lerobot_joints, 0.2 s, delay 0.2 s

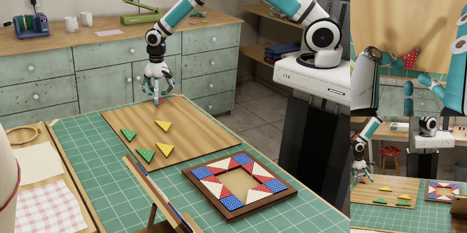R joints 62 52 84 0 45 -1, 348 -542 51, 0 0 -100, 49 -87 0, 36, tips 0 -26 133, 112 -37 130, 15 21 133, -15 21 133, -112 -37 130. Torso joints 767. Base. Camera 1314 585 727, -61 -64 -47, -73 69 1
{"j1.pos": 61.9, "j2.pos": 51.5, "j3.pos": 83.8, "j4.pos": -0.1, "j5.pos": 44.6, "j6.pos": -1.0, "grip.pos": 23, "thumb_x.pos": 0.0, "thumb_y.pos": -26.1, "thumb_z.pos": 132.7, "index_x.pos": 112.3, "index_y.pos": -36.9, "index_z.pos": 129.6, "middle_x.pos": 15.1, "middle_y.pos": 20.9, "middle_z.pos": 133.0, "ring_x.pos": -15.2, "ring_y.pos": 21.2, "ring_z.pos": 132.9, "little_x.pos": -112.3, "little_y.pos": -36.6, "little_z.pos": 129.5, "t1.pos": 767.4, "forward.pos": 0.0, "left.pos": 0.0, "turn_left.pos": 0.0}

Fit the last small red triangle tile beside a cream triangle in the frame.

{"j1.pos": 61.8, "j2.pos": 53.9, "j3.pos": 83.3, "j4.pos": -0.1, "j5.pos": 42.9, "j6.pos": -0.9, "grip.pos": 23, "thumb_x.pos": 0.0, "thumb_y.pos": -26.0, "thumb_z.pos": 132.7, "index_x.pos": 112.2, "index_y.pos": -36.2, "index_z.pos": 130.1, "middle_x.pos": 15.2, "middle_y.pos": 21.0, "middle_z.pos": 133.0, "ring_x.pos": -15.4, "ring_y.pos": 20.6, "ring_z.pos": 132.9, "little_x.pos": -112.5, "little_y.pos": -36.5, "little_z.pos": 129.4, "t1.pos": 767.4, "forward.pos": 0.2, "left.pos": 0.0, "turn_left.pos": 0.0}
